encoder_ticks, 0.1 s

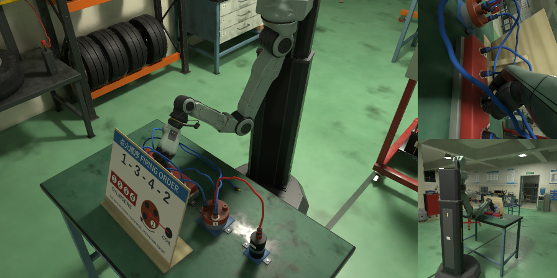R joints 35 17 115 20 -86 -68, 594 -292 889, 27 -50 -82, 89 46 1, 0, tips 13 43 147, 25 64 148, 8 54 76, -14 51 67. Torso joints 553. Base. Camera 1470 388 1920, -68 -35 -64, -44 90 -1
2452,2237,3355,2273,1071,1277,0,13,43,147,25,64,148,8,54,76,-14,51,67,553,0,0,2048

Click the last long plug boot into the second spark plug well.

2458,2241,3328,2271,1085,1267,0,22,72,136,26,43,139,8,54,76,-14,51,67,553,0,0,2048
